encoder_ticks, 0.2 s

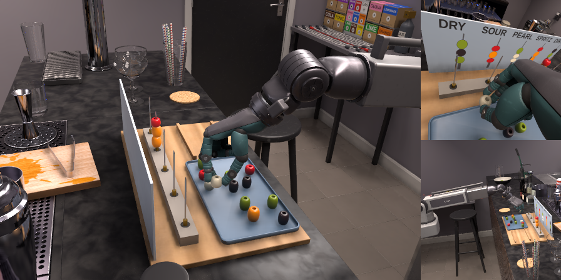R joints 19 95 130 -12 -57 46, 747 -246 91, 25 17 -96, 56 -83 0, 13, tips 15 34 122, 24 64 123, 6 59 123, -8 29 71, -17 31 63. Torso joints 699. Base. Camera 1088 220 471, -50 -73 -47, -84 55 4
2262,3134,130,1910,1401,2573,13,15,34,122,24,64,123,6,59,123,-8,29,71,-17,31,63,699,0,0,2048

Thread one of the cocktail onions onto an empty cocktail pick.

2304,3154,149,1943,1390,2520,0,15,39,121,24,61,123,6,56,122,-8,29,68,-17,31,62,699,0,0,2048
